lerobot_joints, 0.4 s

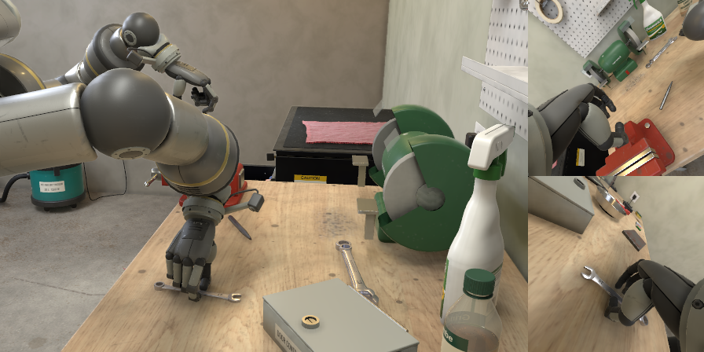R joints 128 1 -120 92 -72 104 4, 549 -22 -2, -2 -10 -99, -20 -97 10, 8, tips 14 25 90, 15 55 92, 5 36 63, -8 34 56, -18 33 50. L joints -4 81 60 133 84 -82 29, 503 352 199, 10 -1 -99, -99 12 -10, 12, tips 14 -22 90, 14 -57 92, 5 -36 62, -8 -34 56, -17 -33 50. Torso joints 168. Camera 652 -742 419, -1 95 -30, 100 1 1
{"right_j1.pos": 128.2, "right_j2.pos": 1.0, "right_j3.pos": -119.8, "right_j4.pos": 91.8, "right_j5.pos": -71.8, "right_j6.pos": 103.6, "right_j7.pos": 4.4, "right_grip.pos": 10, "right_thumb_x.pos": 13.9, "right_thumb_y.pos": 25.0, "right_thumb_z.pos": 89.7, "right_index_x.pos": 14.7, "right_index_y.pos": 54.5, "right_index_z.pos": 91.8, "right_middle_x.pos": 5.4, "right_middle_y.pos": 36.2, "right_middle_z.pos": 62.5, "right_ring_x.pos": -8.0, "right_ring_y.pos": 34.0, "right_ring_z.pos": 55.6, "right_little_x.pos": -18.1, "right_little_y.pos": 32.9, "right_little_z.pos": 50.2, "left_j1.pos": -3.6, "left_j2.pos": 80.9, "left_j3.pos": 60.4, "left_j4.pos": 132.9, "left_j5.pos": 84.2, "left_j6.pos": -82.1, "left_j7.pos": 29.5, "left_grip.pos": 15, "left_thumb_x.pos": 14.1, "left_thumb_y.pos": -22.1, "left_thumb_z.pos": 90.3, "left_index_x.pos": 14.2, "left_index_y.pos": -56.9, "left_index_z.pos": 91.6, "left_middle_x.pos": 5.3, "left_middle_y.pos": -36.3, "left_middle_z.pos": 62.2, "left_ring_x.pos": -7.9, "left_ring_y.pos": -33.6, "left_ring_z.pos": 55.7, "left_little_x.pos": -17.5, "left_little_y.pos": -33.1, "left_little_z.pos": 50.0, "t1.pos": 167.5}

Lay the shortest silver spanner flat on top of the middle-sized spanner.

{"right_j1.pos": 128.1, "right_j2.pos": 1.1, "right_j3.pos": -119.9, "right_j4.pos": 91.9, "right_j5.pos": -71.8, "right_j6.pos": 103.5, "right_j7.pos": 4.5, "right_grip.pos": 1, "right_thumb_x.pos": 14.9, "right_thumb_y.pos": 28.9, "right_thumb_z.pos": 90.8, "right_index_x.pos": 15.6, "right_index_y.pos": 46.8, "right_index_z.pos": 91.9, "right_middle_x.pos": 5.6, "right_middle_y.pos": 36.3, "right_middle_z.pos": 62.3, "right_ring_x.pos": -8.0, "right_ring_y.pos": 34.0, "right_ring_z.pos": 55.1, "right_little_x.pos": -17.7, "right_little_y.pos": 32.5, "right_little_z.pos": 49.5, "left_j1.pos": -3.6, "left_j2.pos": 80.9, "left_j3.pos": 60.5, "left_j4.pos": 132.9, "left_j5.pos": 84.3, "left_j6.pos": -82.1, "left_j7.pos": 29.5, "left_grip.pos": 15, "left_thumb_x.pos": 14.1, "left_thumb_y.pos": -21.6, "left_thumb_z.pos": 90.4, "left_index_x.pos": 14.6, "left_index_y.pos": -57.4, "left_index_z.pos": 91.4, "left_middle_x.pos": 5.3, "left_middle_y.pos": -36.4, "left_middle_z.pos": 61.7, "left_ring_x.pos": -8.0, "left_ring_y.pos": -33.6, "left_ring_z.pos": 55.7, "left_little_x.pos": -18.2, "left_little_y.pos": -33.2, "left_little_z.pos": 49.4, "t1.pos": 167.1}
